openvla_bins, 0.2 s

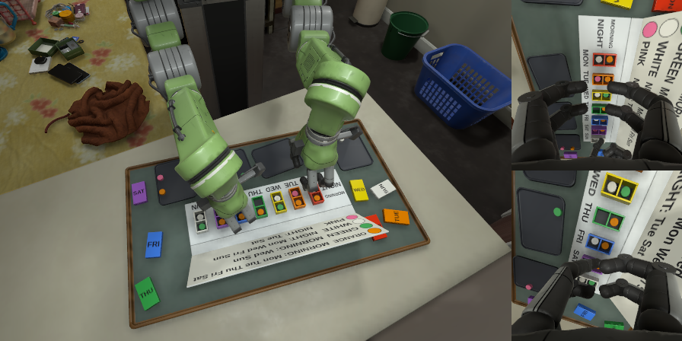R -55 83 618, 5 36 93, 56 76 -32, 0, tips 0 0 147, 18 11 108, -18 11 109, -18 -11 109. L 118 5 618, -1 48 88, 27 84 -46, 25, tips 18 21 130, 18 -20 131, -18 -20 131, -18 20 130. Base. Camera 666, 0 -49 -87

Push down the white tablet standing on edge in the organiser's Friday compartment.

133 126 138 137 162 163 0 128 128 128 128 128 128 128 128 128 128 128 128 128 128 128 128 128 128 51 128 128 128 128 128 128 128 128 128 128 128 128 128 128 128
